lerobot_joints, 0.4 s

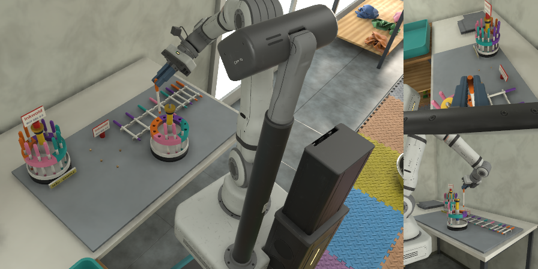R joints 21 11 119 54 84 -130, 456 40 275, 1 85 -52, 100 -5 -5, 9. Torso joints 402. Base. Camera -361 610 1033, 51 -49 -70, -64 -76 6
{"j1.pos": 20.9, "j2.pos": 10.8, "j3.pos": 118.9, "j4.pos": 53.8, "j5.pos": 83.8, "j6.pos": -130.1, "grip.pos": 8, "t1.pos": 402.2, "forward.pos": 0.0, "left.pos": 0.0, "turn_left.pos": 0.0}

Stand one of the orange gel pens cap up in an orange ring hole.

{"j1.pos": 21.4, "j2.pos": 13.2, "j3.pos": 120.7, "j4.pos": 55.4, "j5.pos": 84.8, "j6.pos": -137.6, "grip.pos": 6, "t1.pos": 402.2, "forward.pos": 0.1, "left.pos": 0.0, "turn_left.pos": 0.0}
